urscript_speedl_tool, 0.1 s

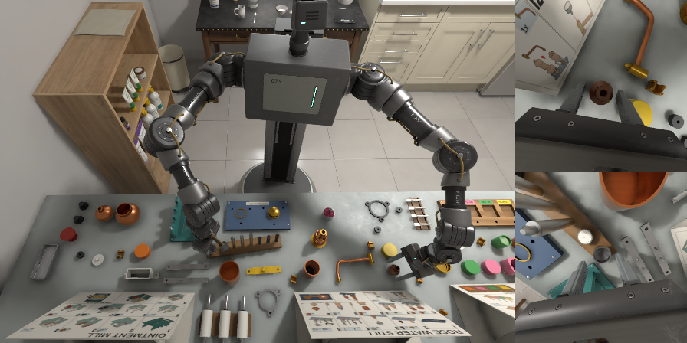R -168 1004 323, 0 100 0, -38 0 -93, 52. L 528 1059 246, -49 86 -12, -24 0 97, 56. Base. Camera 1090, 1 84 54, 100 -1 0

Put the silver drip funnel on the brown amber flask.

speedl(in_tool([0.000, 0.000, 0.000, 0.00, 0.00, 0.00]), a=5) # right
rq_move(135) # right
speedl(in_tool([-0.004, 0.001, 0.003, 0.00, 0.00, 0.00]), a=5) # left
rq_move(217) # left
set_base([0.000, 0.000, 0.00])
